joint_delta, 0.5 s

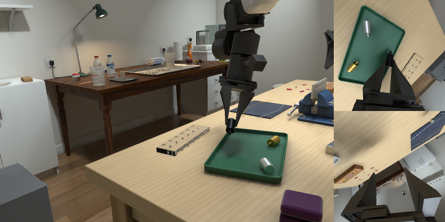R joints -10 -41 141 36 79 14, 296 -300 967, 70 6 -71, 23 93 30, 75. L joints 21 15 103 69 108 -34, 340 272 927, 1 32 -95, 83 52 19, 17. Camera 42 768 1115, 68 -68 -27, -72 -69 -5

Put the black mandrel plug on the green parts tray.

L538573530541561411498
